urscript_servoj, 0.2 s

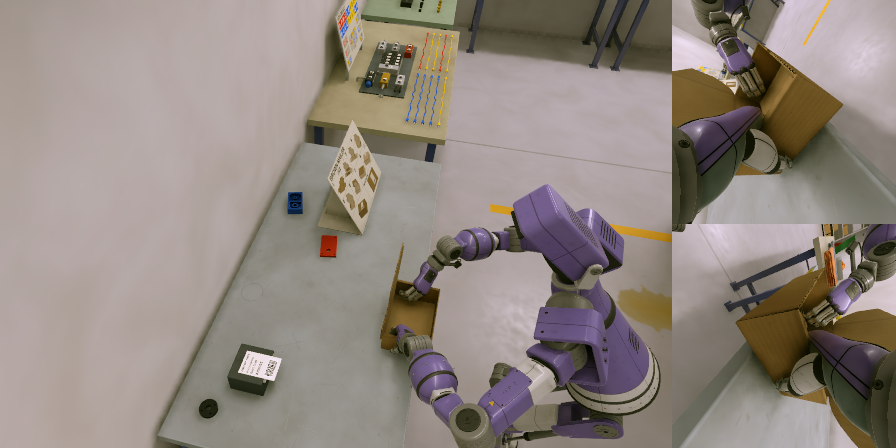R joints 63 37 -47 107 57 -56 -67, 530 -62 806, 61 2 -79, -16 98 -10, 5, tips 15 45 124, 21 66 124, 4 65 123, -13 68 120. L joints 91 64 -86 114 66 -35 -35, 491 176 800, 40 12 -91, -18 98 5, 9, tips 13 -42 125, 21 -67 124, 4 -65 125, -12 -63 121. Torso joints 386. Base. Camera 327 1020 2202, 30 -64 -71, -90 -44 2
servoj([1.0956, 0.6487, -0.8127, 1.8688, 0.9998, -0.9828, -1.1692]) # right
rq_move(241) # right
set_thumb([0.015, 0.045, 0.124]) # right
set_index([0.021, 0.066, 0.124]) # right
set_middle([0.004, 0.065, 0.123]) # right
set_ring([-0.013, 0.068, 0.120]) # right
servoj([1.5904, 1.1131, -1.5018, 1.9848, 1.1598, -0.6061, -0.6065]) # left
rq_move(231) # left
set_thumb([0.013, -0.042, 0.125]) # left
set_index([0.021, -0.067, 0.124]) # left
set_middle([0.004, -0.065, 0.125]) # left
set_ring([-0.012, -0.063, 0.121]) # left
set_torso([0.386])
set_base([0.000, 0.000, 0.0000])

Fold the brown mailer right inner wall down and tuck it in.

servoj([1.1403, 0.6135, -0.8122, 1.7709, 1.1199, -1.0021, -1.2185]) # right
rq_move(255) # right
set_thumb([0.019, 0.062, 0.117]) # right
set_index([0.021, 0.064, 0.123]) # right
servoj([1.5985, 1.0917, -1.5032, 1.9463, 1.1986, -0.6057, -0.6432]) # left
rq_move(255) # left
set_thumb([0.016, -0.052, 0.121]) # left
set_index([0.021, -0.066, 0.124]) # left
set_base([0.000, 0.000, -0.0001])
